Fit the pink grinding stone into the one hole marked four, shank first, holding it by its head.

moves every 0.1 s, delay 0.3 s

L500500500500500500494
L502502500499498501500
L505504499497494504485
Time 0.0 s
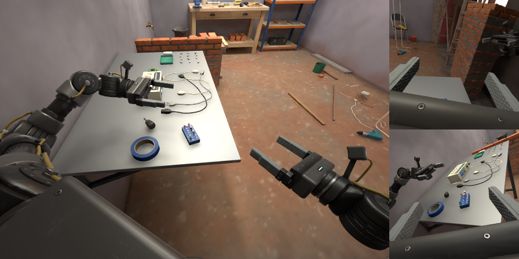C545 R545580320442507581580524555110e624616234 L476581377599507486486501401110e381588327

L509508498495490507500
L511510498494486509490
L513512499493484510500
L513512499493483510491
L512513499493483510500
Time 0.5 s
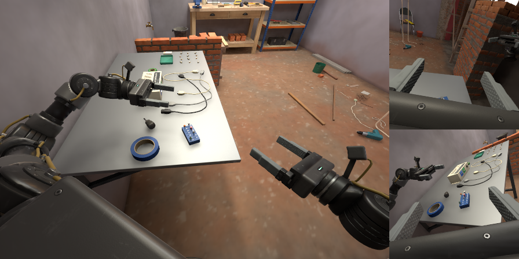C545 R545580320442507581580524555110e624616234 L479583377599514497498495400085e380591324

L512514498493484511490
L511514499493484511500
L511514499492483511491
L511515499492483510500
L511514498492483511490
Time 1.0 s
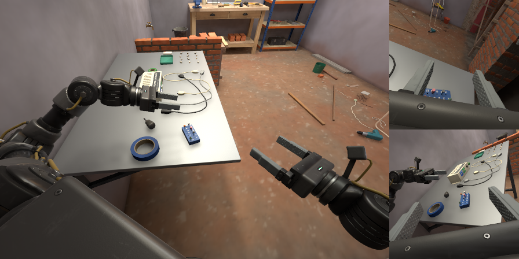C545 R545580320442507581580524555110e624616235 L485590376592532521526485405066e379592323

L510515498493484511500
L509515498493484511491
L508516498493484510500
L508516498492484511490e530486532
L508516498492484511500e534480535
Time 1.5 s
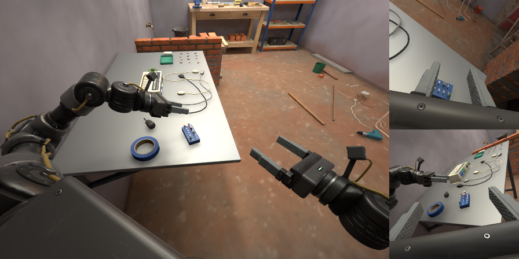C545 R545580320442507581580524555110e624616235 L490597376577551539554481418037e385589331

L508516498492483511493e538473537
L507515498493484510500e536464534
L506514498494486510500e532451532
L504514499494487510500e531442528
L503516499493486510500e535437526
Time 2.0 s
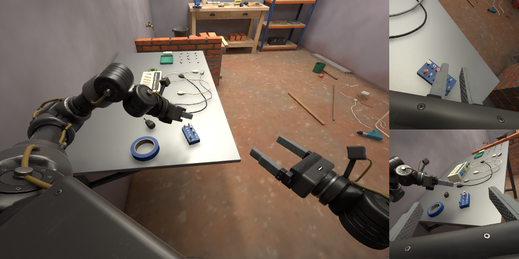C545 R545580320442507581580524555110e624616234 L494605375555567549577482438020e400579346

L502517499492485510500e540438523
L501518499492484511500e549444518
L500518500493484511500e552449513
L498516500494485510500e548462508
L497514501494487509500e537475505
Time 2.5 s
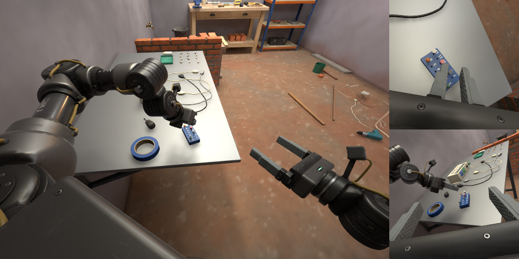C545 R545581320442507581580524555110e624616234 L495612375532580551591490460020e417552358

L498510500495490507500e529484503
L498508500497493505500e520489502
Le512492500
L500502500499499501500
hold
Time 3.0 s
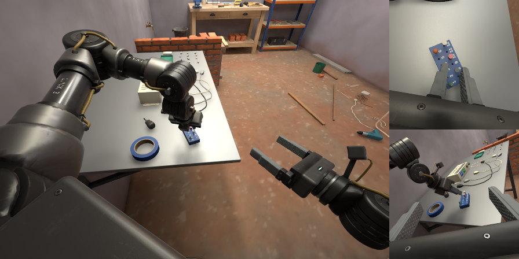C545 R545580320442507581580524555110e624616235 L495618375511587549598499479020e434540361

hold
hold
L500501509e496499500
L500504518e495496499
L500510522e496496499
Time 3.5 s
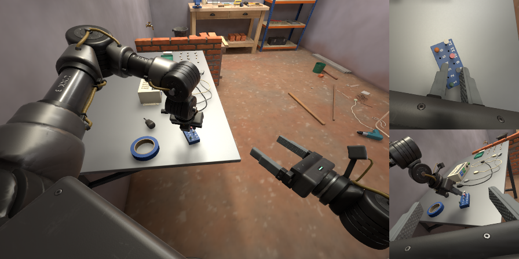C545 R545580320442507581580524555110e624616235 L495618375510587548598500480020e435538360

L500516518500501500500e498498499
L501518510e500505501
L500517504e500507501
L500513500e500507501
L500509500e501507501
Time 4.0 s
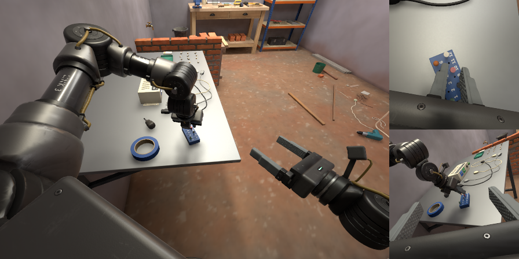C545 R545580320442507581580524555110e624616234 L495624383510587548598500479020e434538360

L500504500
L500502500
hold
hold
L500500500500500500480
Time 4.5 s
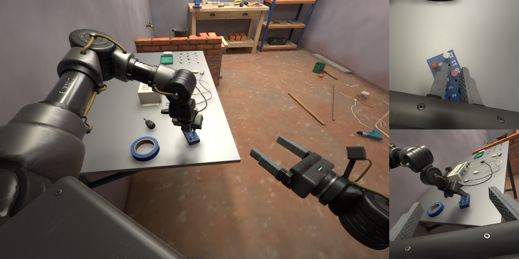C545 R545581320442507581580524555110e624616234 L495628383510587548598500479020e434541361

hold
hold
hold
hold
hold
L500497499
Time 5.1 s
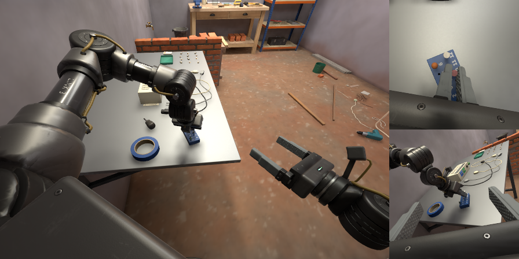C545 R545581320442507581580524555110e624616234 L495628383510587548598500479008e434541361

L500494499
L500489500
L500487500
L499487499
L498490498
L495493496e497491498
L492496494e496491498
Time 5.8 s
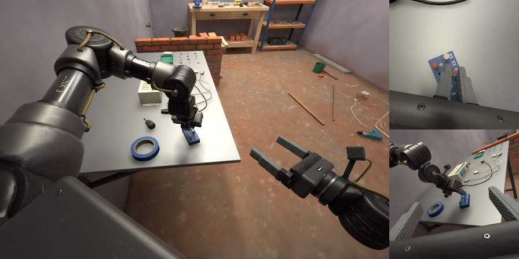C545 R545581320442507581580524555110e624616234 L495624383510587548598500479010e434538360

L490500492e496492498
L490503492e496494498
L493504494e497498499
L496504497e498501500
L498505498e501501500
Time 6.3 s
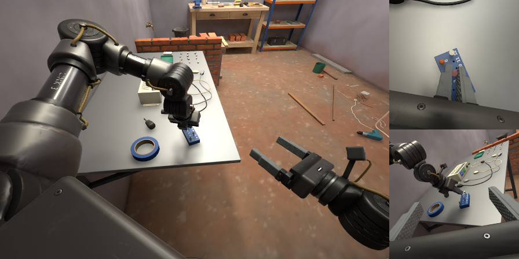C545 R545581320442507581580524555110e624616234 L491623380510587548598500479008e432535360

L499504499e501501500
L500502500
hold
hold
hold
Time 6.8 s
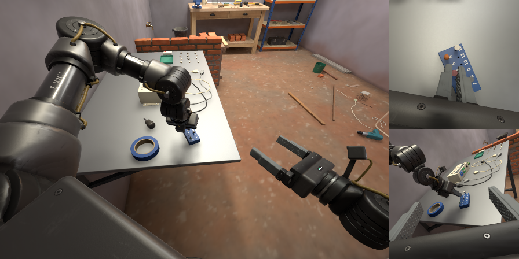C545 R545580320442507581580524555110e624616235 L490624379510587548598500479008e431535359

L500500499
L500501499
hold
L500502500
L500502500
L500503500
hold
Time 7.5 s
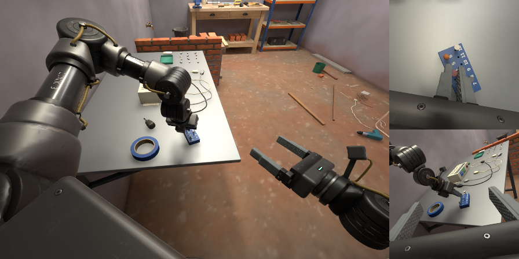C545 R545580320442507581580524555110e624616235 L490625379510587548598500479008e431535359

hold
hold
L500502500
L500505499
L500507499
L500507500
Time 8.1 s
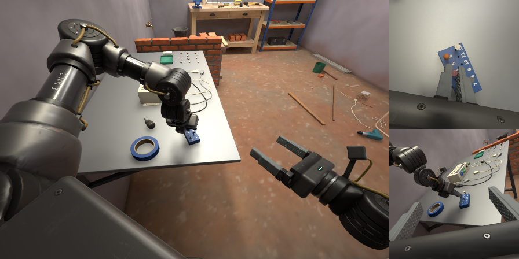C545 R545580320442507581580524555110e624616235 L490625379510587548598500479008e432536360

L500505500
hold
L500501500
hold
hold
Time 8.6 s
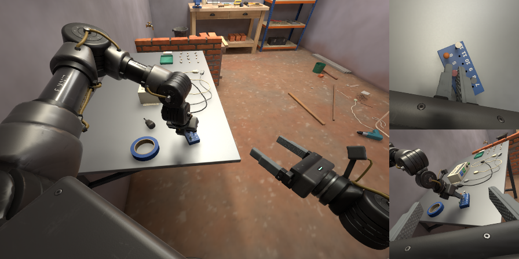C545 R545580320442507581580524555110e624616235 L490628379510587548598500479008e432538360

L500501500500500500511
hold
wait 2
L500497500
L500492500
L500485499
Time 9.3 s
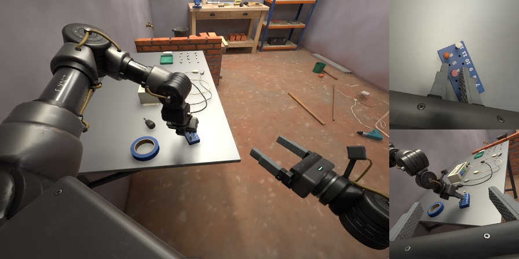C545 R545580320442507581580524555110e624616235 L490628379510587548598500479019e432538360

L500478497
L499470492
L497462485e500463491
L495461480e502456488
L494466478e503460488
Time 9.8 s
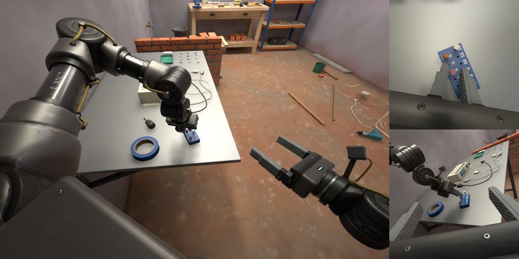C545 R545580320442507581580524555110e624616234 L490621378511587548598500479019e431533359

L495477483
R500500500 L498489491
hold
hold
L500500500
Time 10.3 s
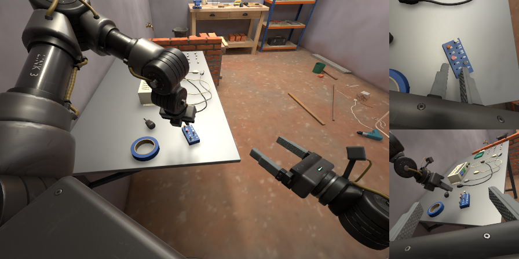C545 R545581321442507581580524555110e624616235 L488607370511587549598500479019e431519355

hold
hold
L500500499
hold
hold
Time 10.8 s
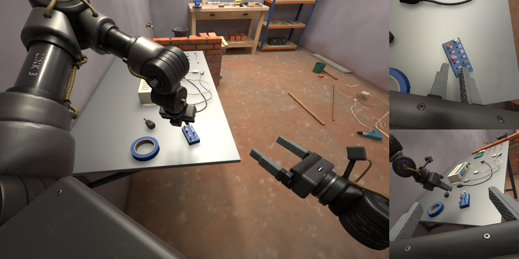C545 R545581320442507581580524555110e624616234 L488607370510587548598500479019e432518355

hold
L500499499
hold
hold
hold
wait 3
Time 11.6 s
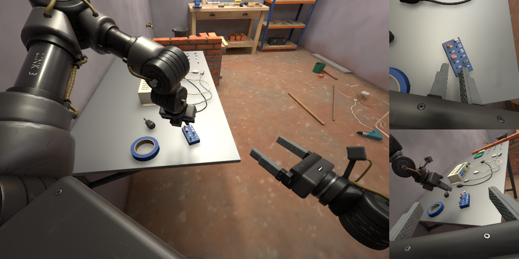C545 R545581320442507581580524555110e624616234 L488607369510587548598500479019e432518355

hold
hold
hold
hold
hold
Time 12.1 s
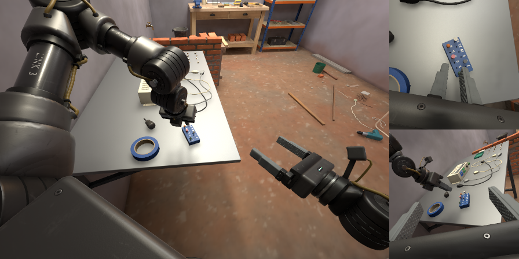C545 R545581320442507581580524555110e624616234 L488607370510587548598500479019e432518355

done
